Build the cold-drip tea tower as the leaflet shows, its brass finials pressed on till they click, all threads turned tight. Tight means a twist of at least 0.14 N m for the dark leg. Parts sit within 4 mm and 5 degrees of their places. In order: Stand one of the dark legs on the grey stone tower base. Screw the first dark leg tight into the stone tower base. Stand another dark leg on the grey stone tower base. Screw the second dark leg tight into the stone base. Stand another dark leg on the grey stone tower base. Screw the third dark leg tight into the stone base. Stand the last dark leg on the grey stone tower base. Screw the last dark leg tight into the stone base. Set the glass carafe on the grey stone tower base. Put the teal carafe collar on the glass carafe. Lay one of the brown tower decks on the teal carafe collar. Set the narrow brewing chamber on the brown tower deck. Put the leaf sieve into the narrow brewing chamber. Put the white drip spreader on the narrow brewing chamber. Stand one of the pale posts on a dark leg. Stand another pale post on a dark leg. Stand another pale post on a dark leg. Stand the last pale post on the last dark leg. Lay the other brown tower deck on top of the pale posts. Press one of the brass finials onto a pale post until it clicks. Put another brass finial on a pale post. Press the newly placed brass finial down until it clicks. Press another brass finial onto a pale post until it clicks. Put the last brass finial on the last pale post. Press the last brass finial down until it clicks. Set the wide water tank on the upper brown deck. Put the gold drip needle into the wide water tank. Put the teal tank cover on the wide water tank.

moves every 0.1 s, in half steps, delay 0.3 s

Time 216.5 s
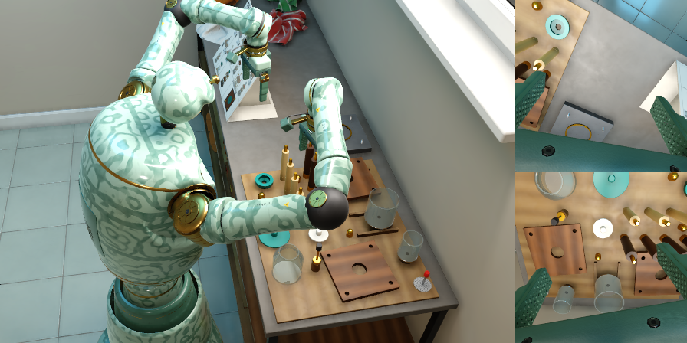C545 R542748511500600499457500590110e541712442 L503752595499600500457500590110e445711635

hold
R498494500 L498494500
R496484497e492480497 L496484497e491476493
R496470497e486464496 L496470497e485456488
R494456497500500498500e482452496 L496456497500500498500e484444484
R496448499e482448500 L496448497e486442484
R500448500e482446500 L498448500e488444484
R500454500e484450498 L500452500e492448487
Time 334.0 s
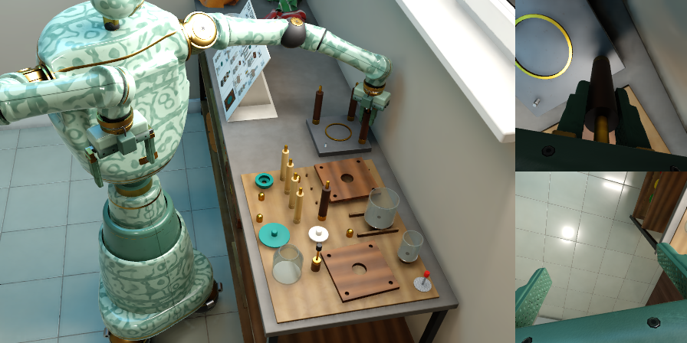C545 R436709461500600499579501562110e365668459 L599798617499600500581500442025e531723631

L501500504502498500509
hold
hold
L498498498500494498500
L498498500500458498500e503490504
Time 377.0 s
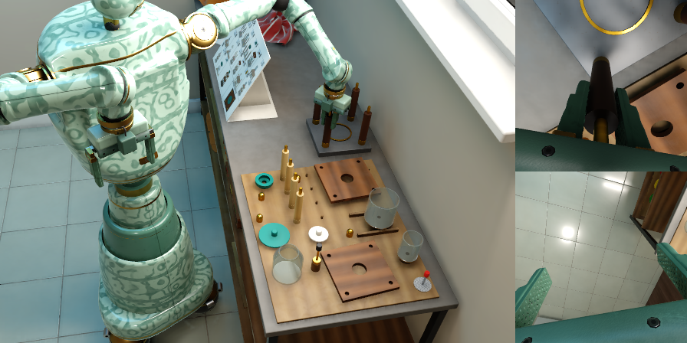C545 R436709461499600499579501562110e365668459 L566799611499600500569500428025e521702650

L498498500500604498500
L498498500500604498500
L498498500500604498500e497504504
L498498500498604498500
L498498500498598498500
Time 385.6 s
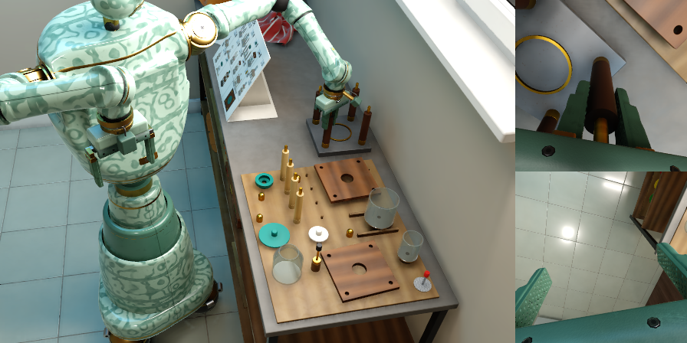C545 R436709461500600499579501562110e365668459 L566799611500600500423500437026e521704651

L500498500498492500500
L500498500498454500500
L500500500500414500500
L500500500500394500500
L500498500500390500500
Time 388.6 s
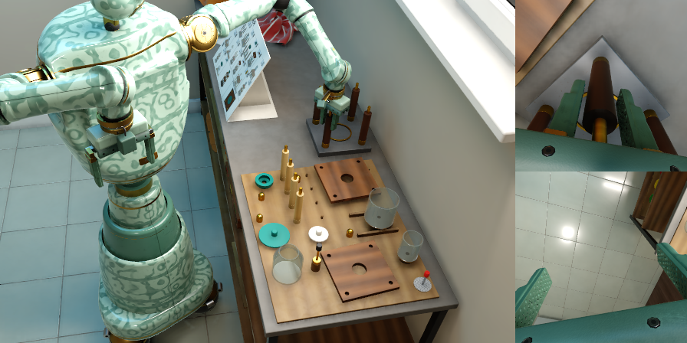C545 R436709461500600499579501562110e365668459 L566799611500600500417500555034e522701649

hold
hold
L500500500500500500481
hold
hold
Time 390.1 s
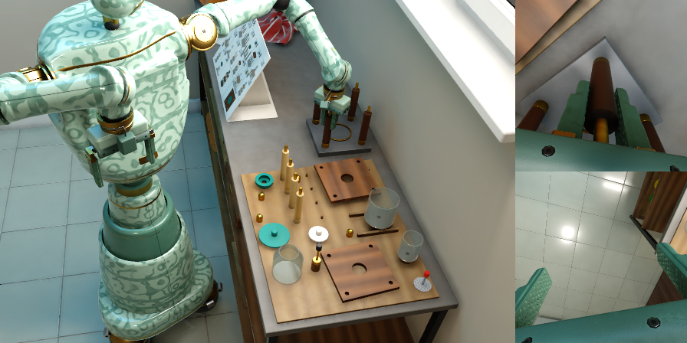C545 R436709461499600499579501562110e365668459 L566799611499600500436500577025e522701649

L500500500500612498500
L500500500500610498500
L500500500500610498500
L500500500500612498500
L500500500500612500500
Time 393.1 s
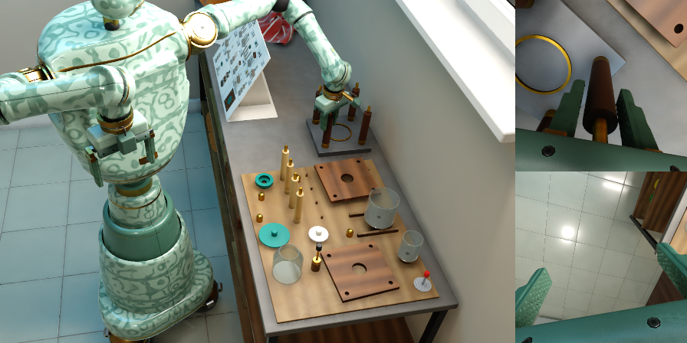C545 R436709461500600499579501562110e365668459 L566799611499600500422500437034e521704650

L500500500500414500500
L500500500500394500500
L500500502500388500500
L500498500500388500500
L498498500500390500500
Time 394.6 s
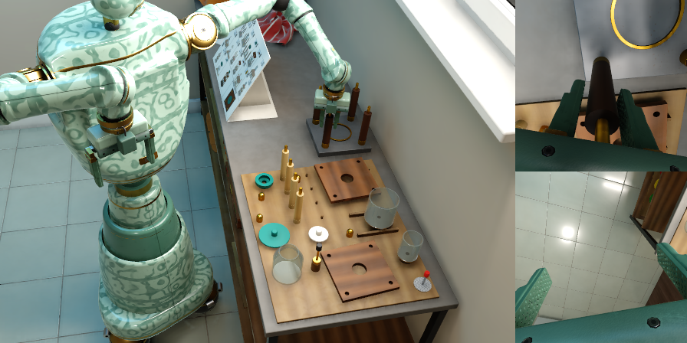C545 R436709461500600499579501562110e365668459 L566799612500600500600500506034e521702650

L500498500498388500500
L498500500500388500500e498502502
L500498500500390500500
L500498500500388500500
L500498500500388500500
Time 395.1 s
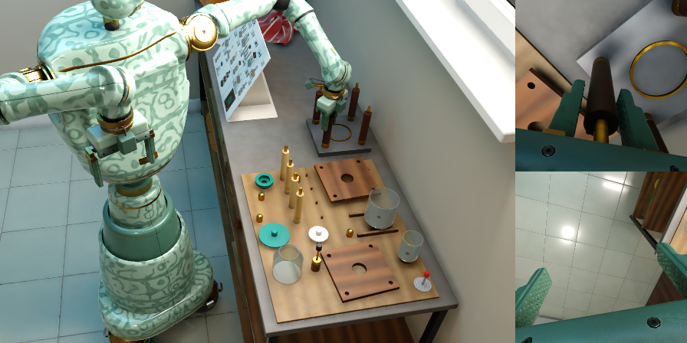C545 R436709461500600499579501562110e365668459 L566799612500600500549500587034e521702649

L498500500498388500500
L500500500498388500500
L498500502500390502500
L500498500500390500500
L500498500500388500500
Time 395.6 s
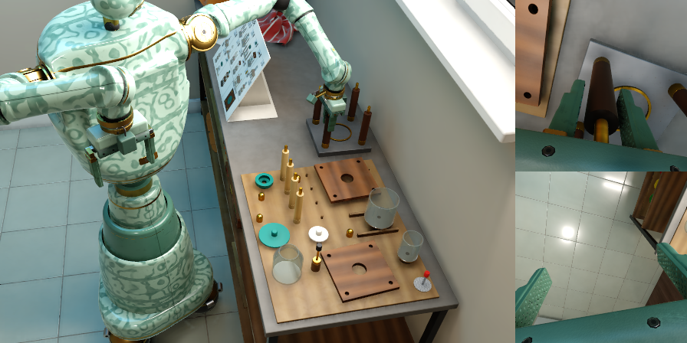C545 R436709461500600499579501562110e365668459 L566799611500600500453500588034e522701649

L500498500500388500500
L498500500500396500500e498502502
L498500500500434500500
L500500500500474500500
hold
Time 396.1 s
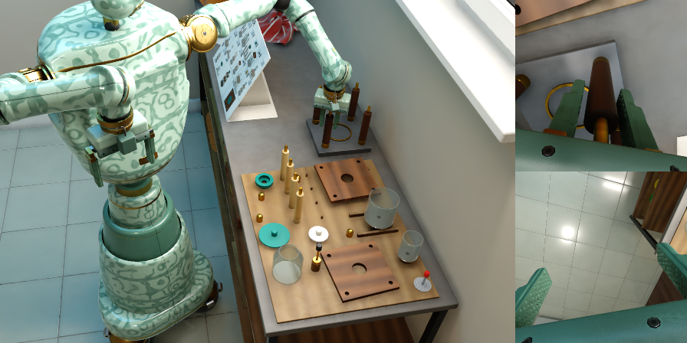C545 R436709461500600499579501562110e365668459 L566799612499600500400499509034e522701649

L500498500500500500481
hold
hold
hold
L498498500500508500500
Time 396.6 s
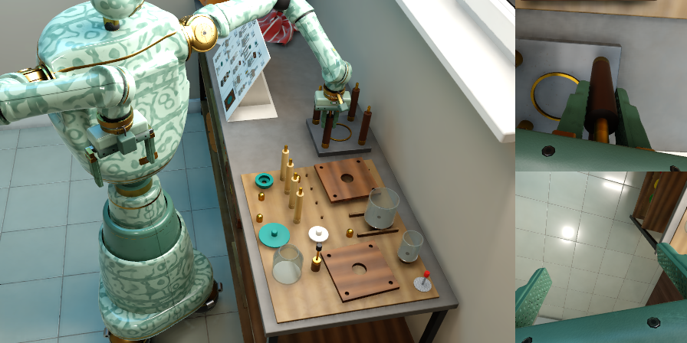C545 R436709461500600499579501562110e365668459 L566799612499600500400499498025e522701649

L498498500500546500500
L498498500500586500500
L498498500500606500500
L498498500500610500500
L498498500500612500500
L498498500500612500500
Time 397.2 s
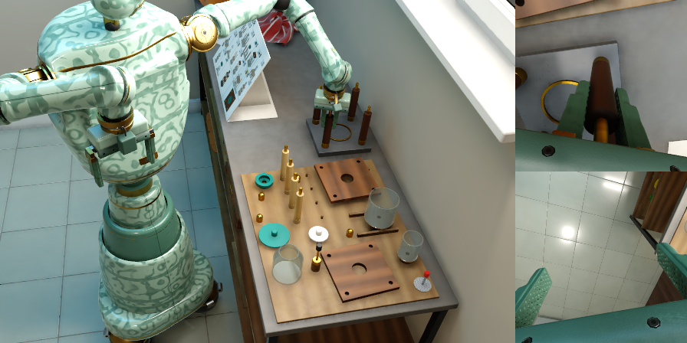C545 R436709461499600499579501562110e365668459 L566799612499600500407499538025e522701649

L498498500500612500500
L498498500500612500500
L498498500500610500500
L498498500500612500500
L498498500500612500500
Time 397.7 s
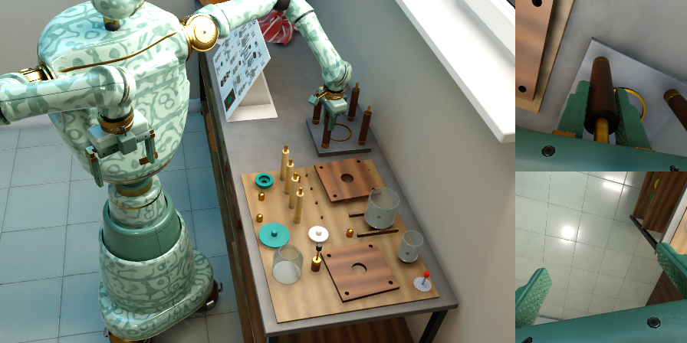C545 R436709461499600499579501562110e365668459 L566799611500600500482500598025e522702649

L498498500500612500500
L498500500500610500500
L498500500500612500500
L498500500500610500500e499510504
L498500500500610500500
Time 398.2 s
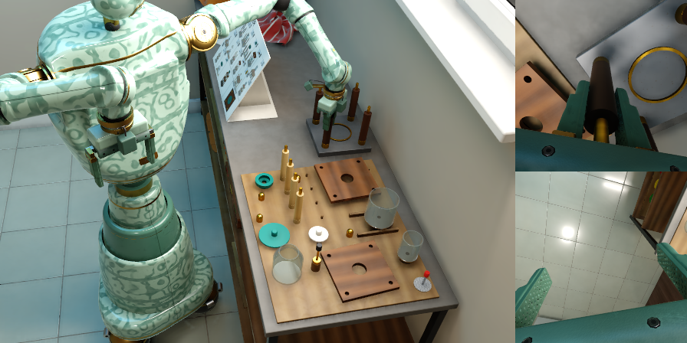C545 R436709461499600499579501562110e365668459 L566800611500600500573500568025e521702649

L498500500500612500500
L498500500500612500500
L498500500500612500500
L498500500500612500500
L498500500500612500500
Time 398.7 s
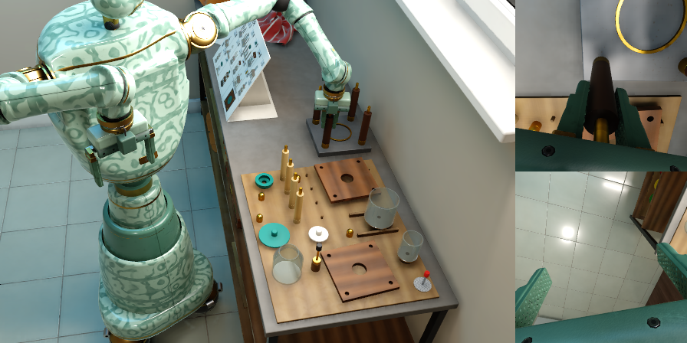C545 R436709461500600499579501562110e365668459 L566800611500600500597500476025e521703650

L500500500500610500500
L500500500500612500500
L500500500500612500500
L500500500500610500500
L500500500500610500500
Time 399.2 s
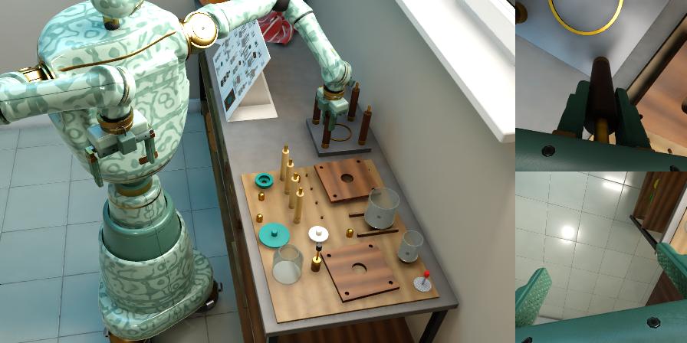C545 R436709461500600499579501562110e365668459 L566800611499600500532500405025e521703650

L500500500500612500500
L500500500500604500500
L500500500500568500500
hold
hold
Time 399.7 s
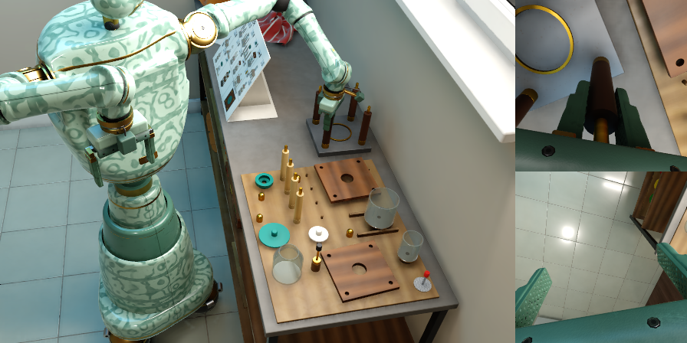C545 R436709461500600499579501562110e365668459 L566800611499600500437500422025e521703650

hold
L500500500500500500510
L500500500500500500509
hold
L498498500
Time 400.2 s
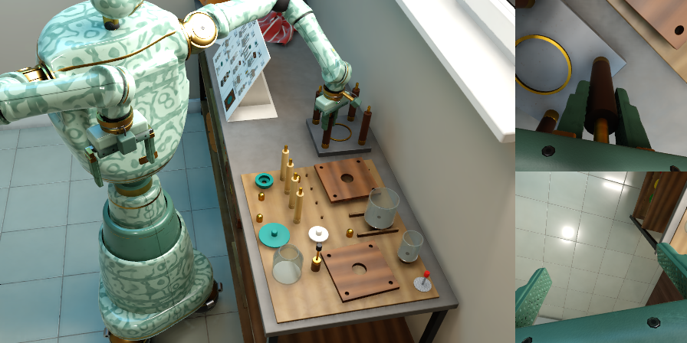C545 R436709461500600499579501562110e365668459 L566800611499600500423500436027e521703650

L498498500500476500500
L500498500500436500500e497504504
L500500502500404500500
L500500500500394500500
L498498500500392500500
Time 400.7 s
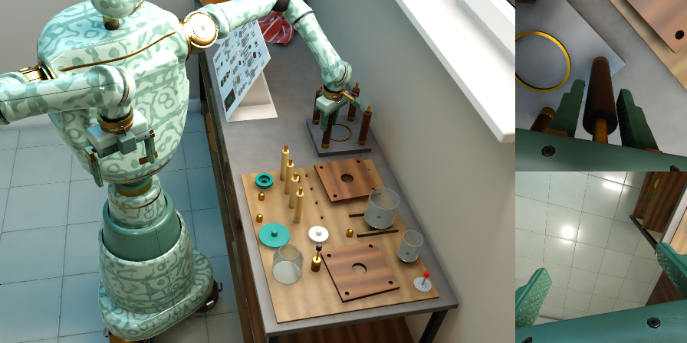C545 R436709461500600499579501562110e365668459 L566800611499600500437500422034e521704650

L498498500500392500500
L500498500500392500500
L500500500500394500500
L500500500500392500500
L498500502500392500500
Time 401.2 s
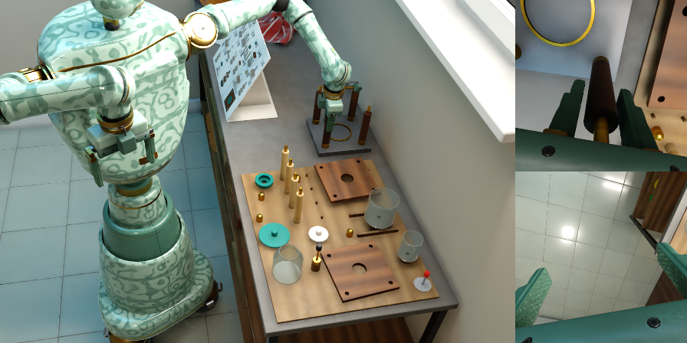C545 R436709461500600499579501562110e365668459 L566800611499600500529500404034e521703650

L500500500500392500500
L500500500500392500500
L500500500500392500500
L500498500500392500500
L498498500500392502500
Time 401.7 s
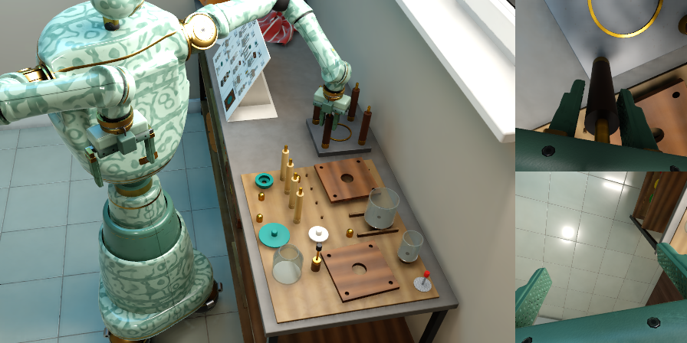C545 R436709461500600499579501562110e365668459 L566800611500600500595500469034e521703650

L498498500498394502500
L500500500500392500500e498502502
L500500500500392500500
L498500500500392500500
L498500502500392500500
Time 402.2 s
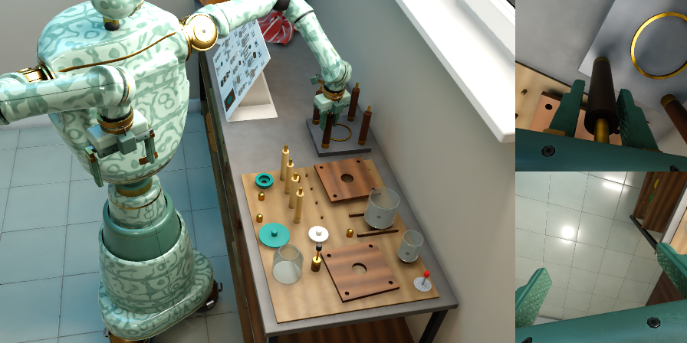C545 R436709461500600499579501562110e365668459 L566800612499600500579500561034e521702649

L500498500500392500500
L500498500500392500500
L500498500500392500500
L498500500498394500500
L500500500498392500500
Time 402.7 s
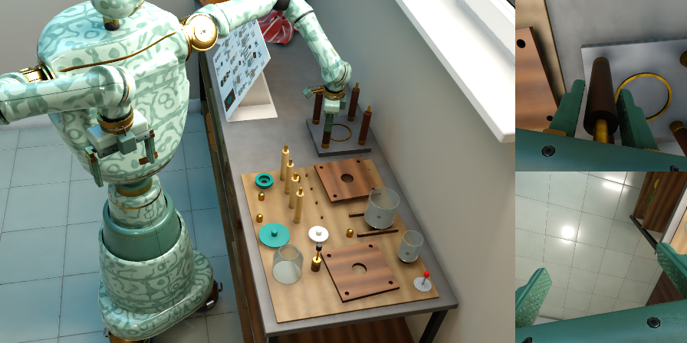C545 R436709461500600499579501562110e365668459 L566800611500600500494500600034e522702649

L500500500500392500500
L500498500500392500500e498502502
L498498500500392500500
L498498500500416500500
L498500500500456500500
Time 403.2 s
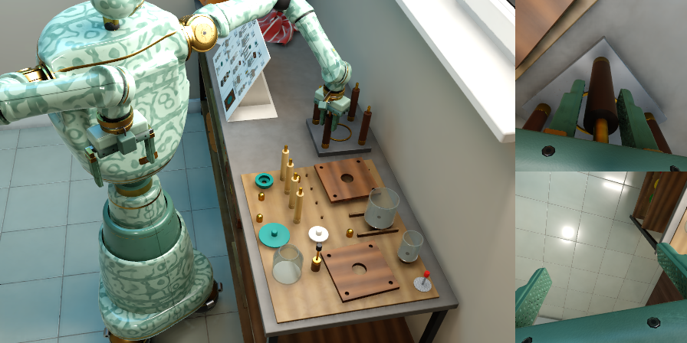C545 R436709461500600499579501562110e365668459 L566800611500600500414500551034e522701649

L500500500
hold
L500500500500500500481
hold
L500498500
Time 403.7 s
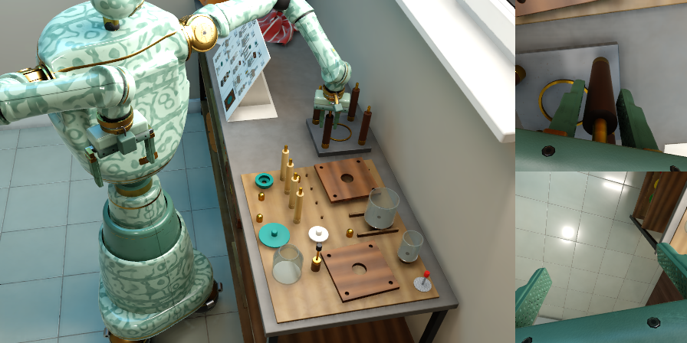C545 R436709461500600499579501562110e365668459 L566800611500600500401500515034e522701649

hold
L498498500500526500500
L498498500500568500500
L498498500500600500500
L500498500500612500500
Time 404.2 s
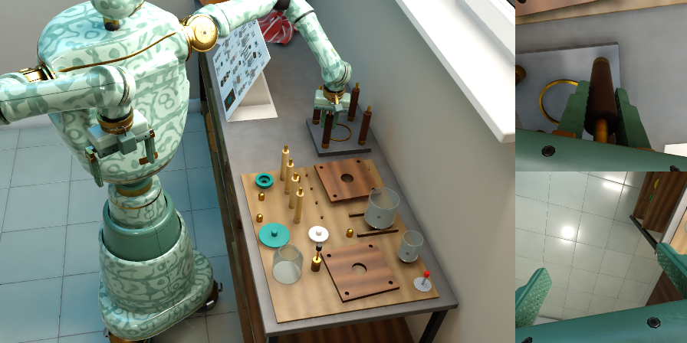C545 R436709461499600499579501562110e365668459 L566800611500600500402500521025e522701649

L500498500500612500500
L500498500500612500500
L500498500500614500500
L500498500500614500500
L500498500500612500500
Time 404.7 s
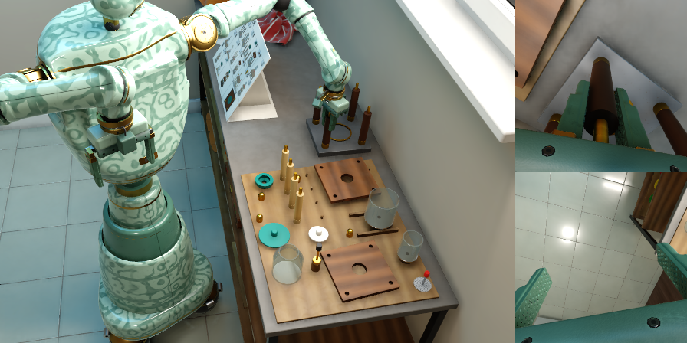C545 R436709461500600499579501562110e365668459 L566800611499600500461500592025e522702649

L500498500500612498500
L500498500500614498500
L500498500500614500500
L500498500500612500500e497504504
L500498500500612498500
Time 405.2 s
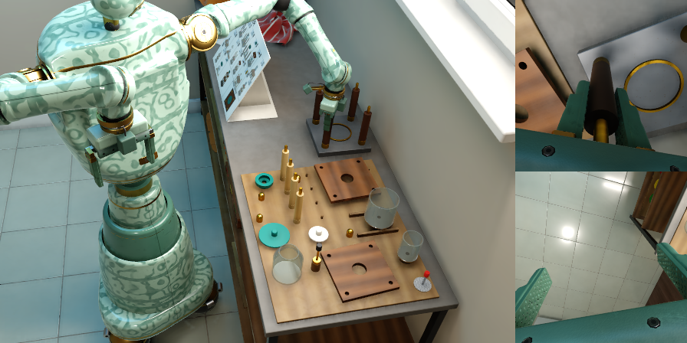C545 R436709461500600499579501562110e365668459 L566800611499600500558500581025e522702649

L500498500500614498500
L500498500500614500500
L500498500500614500500
L498498500500614498500
L498498500500612500500
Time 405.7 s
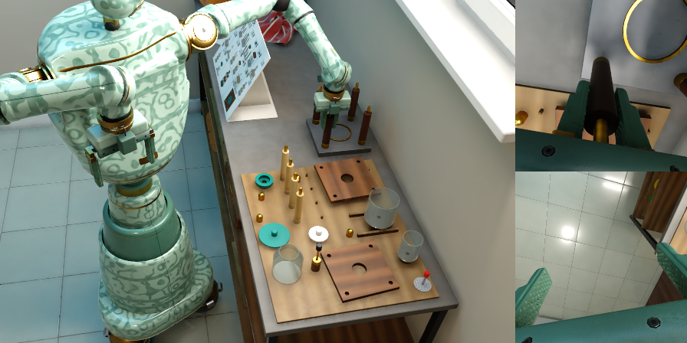C545 R436709461500600499579501562110e365668459 L566800611499600500600501494025e521703649

L500498500500612500500
L498498500500614500500
L498498500500614500500
L498498500500602500500
L498498500500582500500
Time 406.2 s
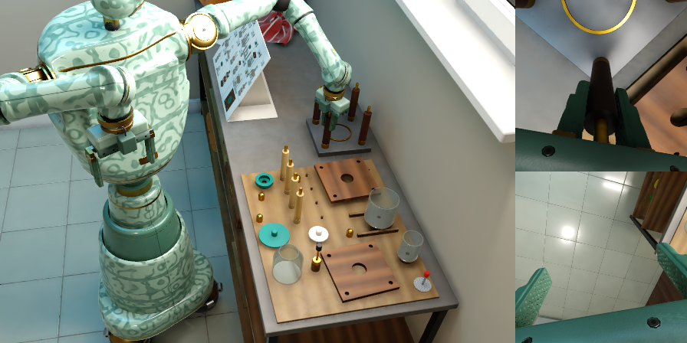C545 R436709461500600499579501562110e365668459 L566800611499600500547501412025e521703650

L498498500500568500500e497504504
L498498500500564500500
L498498500500550500500
L498498500498526500500
hold
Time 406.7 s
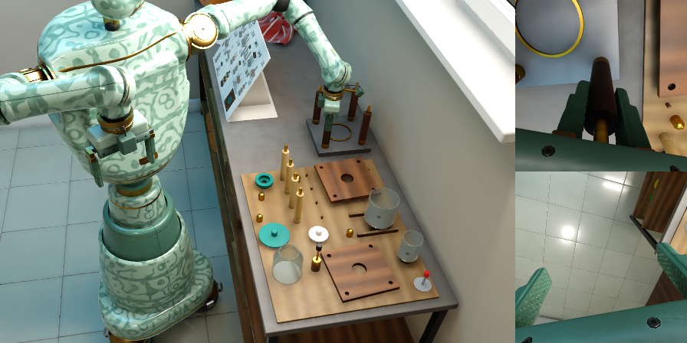C545 R436709461499600499579501562110e365668459 L566800611499600500475500403025e521704650

hold
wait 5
L500496500500516500500
L500496500500532500500
L500496500500540500500
L498498500500538498500
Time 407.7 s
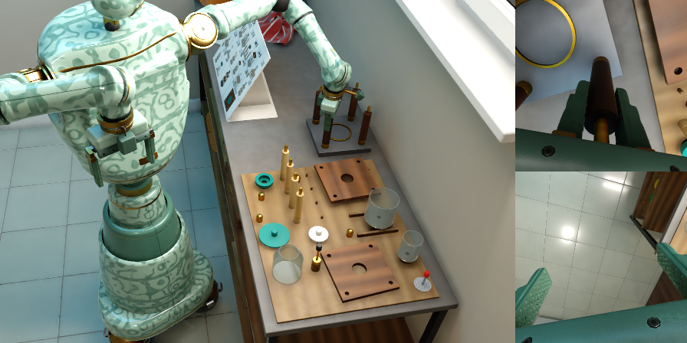C545 R436709461500600499579501562110e365668459 L566800611499600500464500407025e521704650

L498498500498526498500
hold
L498498500500504500500
hold
hold
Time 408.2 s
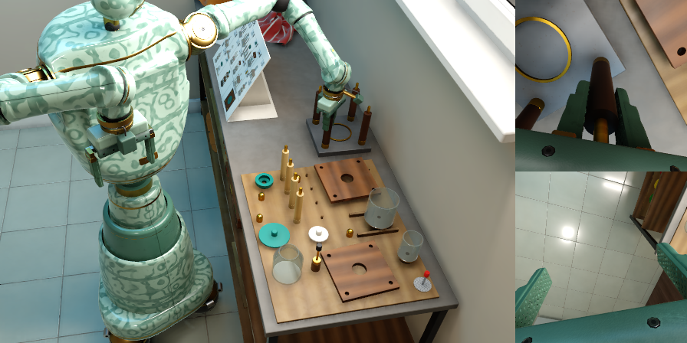C545 R436709461500600499579501562110e365668459 L566800611500600500440500420025e521704650

L498498500500502500521
hold
hold
L500498500
hold
hold
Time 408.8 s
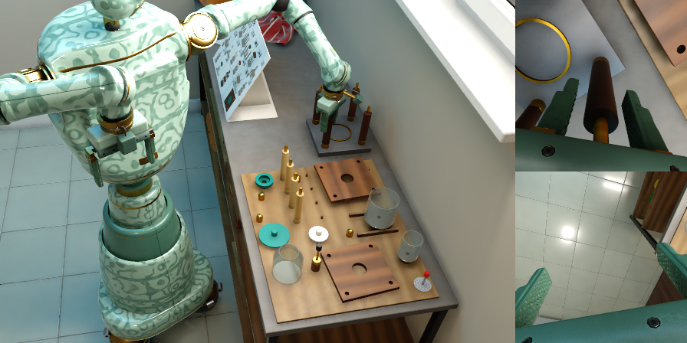C545 R436709461500600499579501562110e365668459 L566800611500600500439500420046e521703650

hold
L500488500
L500472500
L498444500
L498420500
L497402496e477474521
L496398484500498502500
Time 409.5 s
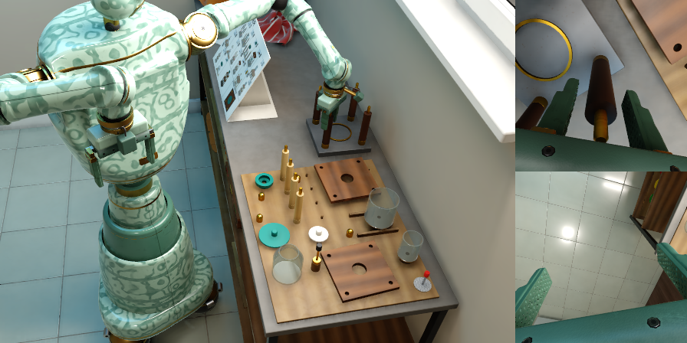C545 R436709461499600499579501562110e365668459 L566794611500600500439500421046e519701652

L488414455
L478440426500496502500
L473470403
L470492393500496500508
L467504391500494500500
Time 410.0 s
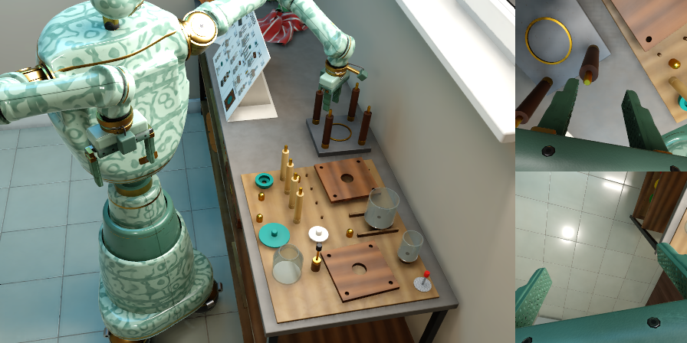C545 R436709461499600499579501562110e365668459 L563772603500600500440500420046e516697654

L467508391500494500506
L469510391500496500500
L469510391498496500506
L467508391498494500500
L467508391500494500507
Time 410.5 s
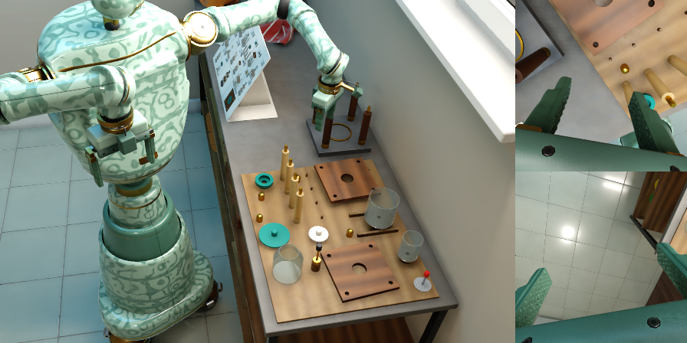C545 R436709461499600499579501562110e365668459 L555772576500600501444500417061e527710641

L468510393500496500500e528546406
L468510393500496500506
L470508393498496500500
L467508391498494500504
L468510393
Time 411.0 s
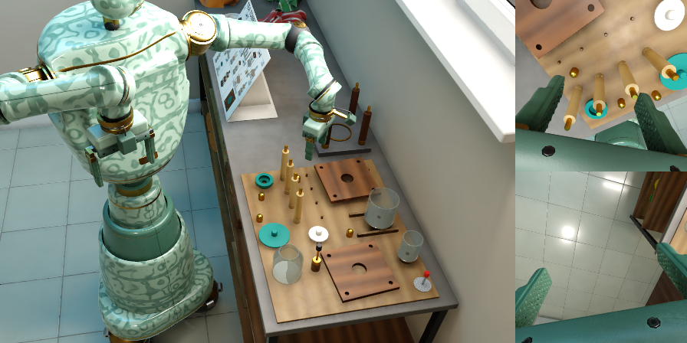C545 R436709461499600499579501562110e365668459 L547775548500600500448500415080e535724618

L468510393500496498500
L468514395500496498500
L470518395500494500500
L470526397498494500500
L470536399
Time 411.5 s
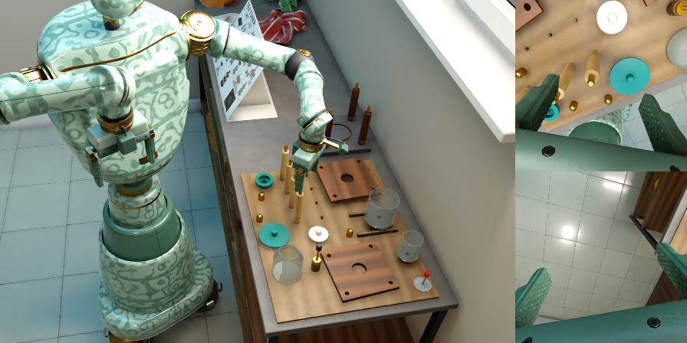C545 R436709461499600499579501562110e365668459 L540777522500600500451500413084e536730596

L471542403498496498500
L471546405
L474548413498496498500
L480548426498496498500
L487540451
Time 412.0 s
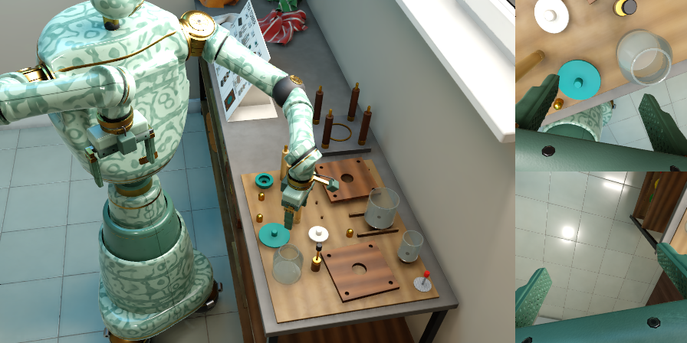C545 R436709461499600499579501562110e365668459 L531787493499600501455500411084e525735565

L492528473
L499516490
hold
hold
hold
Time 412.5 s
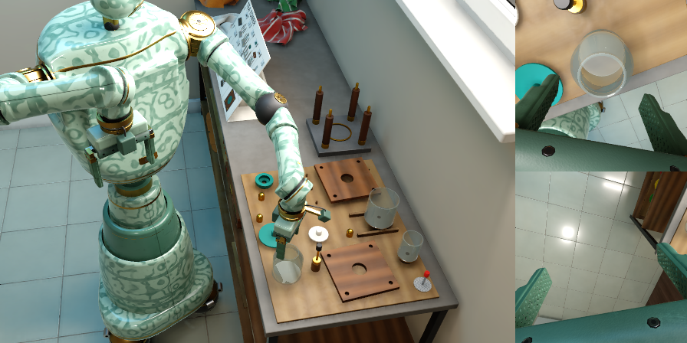C545 R436709461500600499579501562110e365668459 L528796481500600501457500410084e515737552

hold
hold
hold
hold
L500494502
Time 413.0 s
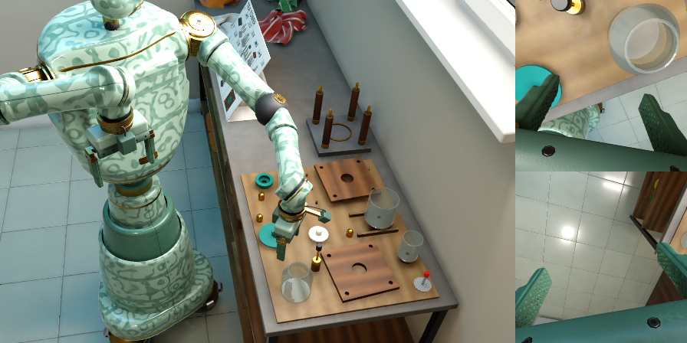C545 R436709461500600499579501562110e365668459 L528796481500600500457500410084e515737553

L500490502
L500486500
L500488500
L500492500
hold
hold
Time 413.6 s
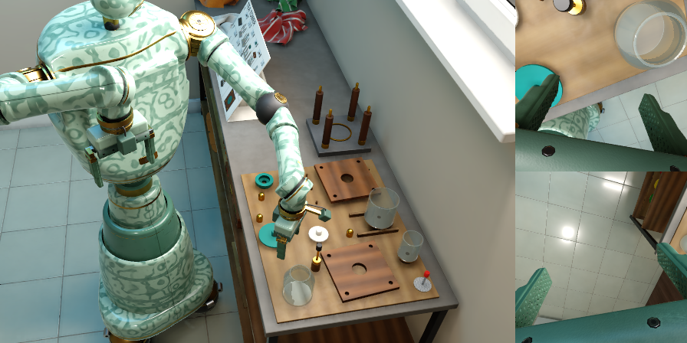C545 R436709461500600499579501562110e365668459 L528794481500600500457500410084e516736553

hold
B501500501
B503498504
B505496508
B508495513
B511493517
